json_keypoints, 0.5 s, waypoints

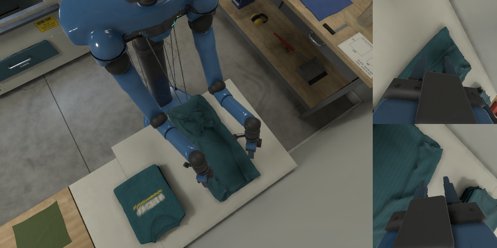R 715 -116 125, 49 3 -87, 65 -68 35, 40. L 715 175 125, 50 -6 -87, 54 -76 36, 40. Base. Camera 685 -229 1243, -26 16 -95, 52 85 0
{"right": {"points": [656.0, -119.2, 229.1, 695.4, -95.4, 114.2, 734.6, -136.4, 135.1]}, "left": {"points": [655.1, 181.7, 228.9, 731.0, 151.8, 136.0, 698.6, 197.6, 114.2]}, "base": [0.0, 0.0, 0.000]}

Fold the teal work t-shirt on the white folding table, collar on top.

{"right": {"points": [602.3, -121.5, 229.8, 637.8, -83.3, 117.6, 654.3, -141.4, 119.3]}, "left": {"points": [599.0, 191.7, 230.0, 651.2, 149.0, 126.3, 638.5, 206.4, 113.7]}, "base": [0.1, 0.2, 0.000]}
